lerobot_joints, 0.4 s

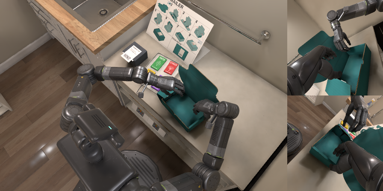R joints 63 19 -33 76 75 -99 -54, 542 -106 873, 0 -4 -100, -6 100 -5, 37, tips 15 21 125, 21 73 125, 4 73 126, -13 73 121, -28 75 109. L joints 62 48 -58 113 68 -37 0, 516 59 922, 31 -38 -87, -47 74 -49, 56, tips 15 -12 125, 22 -82 126, 4 -82 125, -12 -83 121, -28 -84 109. Torso joints 227. Base. Camera 100 -290 1979, 24 39 -89, 74 -66 -9
{"right_j1.pos": 63.1, "right_j2.pos": 19.2, "right_j3.pos": -33.4, "right_j4.pos": 75.9, "right_j5.pos": 74.7, "right_j6.pos": -99.3, "right_j7.pos": -54.5, "right_grip.pos": 39, "right_thumb_x.pos": 15.0, "right_thumb_y.pos": 20.7, "right_thumb_z.pos": 124.5, "right_index_x.pos": 21.1, "right_index_y.pos": 73.1, "right_index_z.pos": 125.5, "right_middle_x.pos": 4.2, "right_middle_y.pos": 73.3, "right_middle_z.pos": 125.6, "right_ring_x.pos": -12.6, "right_ring_y.pos": 73.4, "right_ring_z.pos": 121.5, "right_little_x.pos": -27.6, "right_little_y.pos": 75.4, "right_little_z.pos": 108.9, "left_j1.pos": 61.7, "left_j2.pos": 47.7, "left_j3.pos": -57.8, "left_j4.pos": 112.8, "left_j5.pos": 68.3, "left_j6.pos": -37.0, "left_j7.pos": -0.5, "left_grip.pos": 58, "left_thumb_x.pos": 14.6, "left_thumb_y.pos": -11.5, "left_thumb_z.pos": 124.7, "left_index_x.pos": 21.6, "left_index_y.pos": -82.2, "left_index_z.pos": 125.9, "left_middle_x.pos": 4.1, "left_middle_y.pos": -82.3, "left_middle_z.pos": 125.4, "left_ring_x.pos": -12.1, "left_ring_y.pos": -82.7, "left_ring_z.pos": 121.2, "left_little_x.pos": -27.9, "left_little_y.pos": -84.1, "left_little_z.pos": 109.3, "t1.pos": 227.4, "forward.pos": 0.0, "left.pos": 0.0, "turn_left.pos": 0.0}

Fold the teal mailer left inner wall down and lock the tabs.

{"right_j1.pos": 62.2, "right_j2.pos": 16.2, "right_j3.pos": -35.8, "right_j4.pos": 80.4, "right_j5.pos": 67.7, "right_j6.pos": -94.5, "right_j7.pos": -43.6, "right_grip.pos": 39, "right_thumb_x.pos": 15.1, "right_thumb_y.pos": 20.7, "right_thumb_z.pos": 124.5, "right_index_x.pos": 21.1, "right_index_y.pos": 73.0, "right_index_z.pos": 125.5, "right_middle_x.pos": 4.2, "right_middle_y.pos": 73.2, "right_middle_z.pos": 125.6, "right_ring_x.pos": -12.6, "right_ring_y.pos": 72.7, "right_ring_z.pos": 121.4, "right_little_x.pos": -27.6, "right_little_y.pos": 75.6, "right_little_z.pos": 108.9, "left_j1.pos": 60.7, "left_j2.pos": 43.9, "left_j3.pos": -49.1, "left_j4.pos": 89.1, "left_j5.pos": 110.3, "left_j6.pos": -58.2, "left_j7.pos": -52.5, "left_grip.pos": 57, "left_thumb_x.pos": 15.0, "left_thumb_y.pos": -12.0, "left_thumb_z.pos": 124.7, "left_index_x.pos": 22.0, "left_index_y.pos": -82.1, "left_index_z.pos": 125.6, "left_middle_x.pos": 4.4, "left_middle_y.pos": -82.3, "left_middle_z.pos": 125.4, "left_ring_x.pos": -12.1, "left_ring_y.pos": -82.8, "left_ring_z.pos": 121.2, "left_little_x.pos": -27.8, "left_little_y.pos": -84.2, "left_little_z.pos": 109.3, "t1.pos": 226.7, "forward.pos": 0.0, "left.pos": 0.0, "turn_left.pos": 0.0}
